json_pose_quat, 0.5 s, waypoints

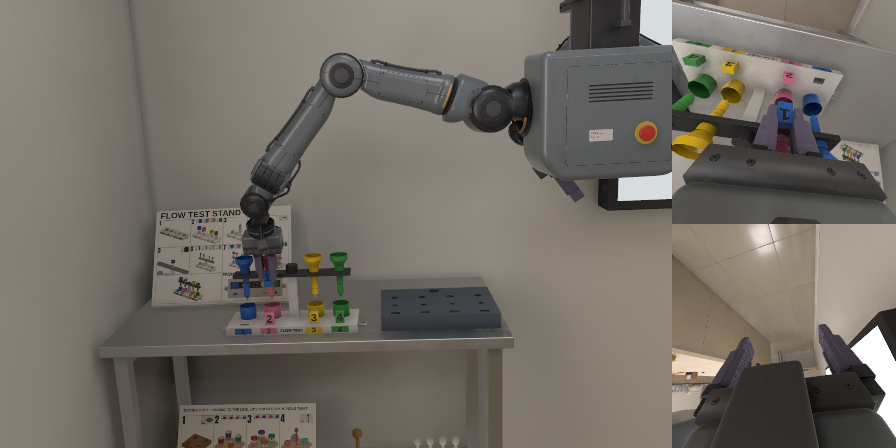R 214 -22 312, -11 -57 -81, 98 -18 0, 94. L 145 785 154, 25 -3 -97, 9 100 -1, 21. Camera -1440 618 606, 98 -1 -20, -2 -100 -5
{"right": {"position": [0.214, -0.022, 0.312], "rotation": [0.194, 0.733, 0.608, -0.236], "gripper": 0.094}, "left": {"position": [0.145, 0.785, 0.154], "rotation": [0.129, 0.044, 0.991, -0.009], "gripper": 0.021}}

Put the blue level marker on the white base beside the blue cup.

{"left": {"position": [0.151, 0.855, 0.080], "rotation": [0.130, 0.044, 0.991, -0.004], "gripper": 0.015}}
